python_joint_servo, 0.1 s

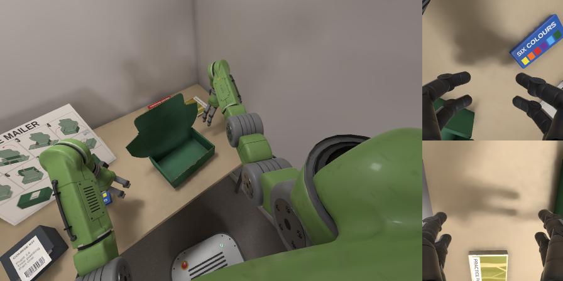R joints 12 39 36 24 138 122 18, 657 -314 88, 0 0 -100, -31 95 0, 126, tips 18 -72 147, 18 72 147, -18 72 147, -18 -72 147. L joints 2 -33 85 68 113 154 -14, 447 212 116, 7 2 -100, 60 80 6, 58, tips 19 37 138, 18 -37 138, -18 -37 139, -18 37 139. Torso joints 681. Base. Camera 101 -30 718, 54 -24 -81, -41 -91 0
right.servo_j([0.201, 0.684, 0.629, 0.417, 2.406, 2.138, 0.321])
right.gripper.move(0.126)
right.move_thumb(0.018, -0.072, 0.147)
right.move_index(0.018, 0.072, 0.147)
right.move_middle(-0.018, 0.072, 0.147)
right.move_ring(-0.018, -0.072, 0.147)
left.servo_j([0.027, -0.576, 1.475, 1.185, 1.981, 2.693, -0.253])
left.gripper.move(0.058)
left.move_thumb(0.019, 0.037, 0.138)
left.move_index(0.018, -0.037, 0.138)
left.move_middle(-0.018, -0.037, 0.139)
left.move_ring(-0.018, 0.037, 0.139)
torso.move(0.681)
base.move(0.000, 0.000, 0.000)

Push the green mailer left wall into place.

right.servo_j([0.201, 0.686, 0.628, 0.416, 2.405, 2.138, 0.321])
right.move_ring(-0.018, -0.071, 0.147)
left.servo_j([-0.097, -0.569, 1.471, 1.197, 1.974, 2.684, 0.170])
left.gripper.move(0.055)
left.move_thumb(0.019, 0.038, 0.140)
left.move_index(0.018, -0.036, 0.136)
left.move_middle(-0.018, -0.036, 0.137)
left.move_ring(-0.018, 0.036, 0.137)
torso.move(0.680)
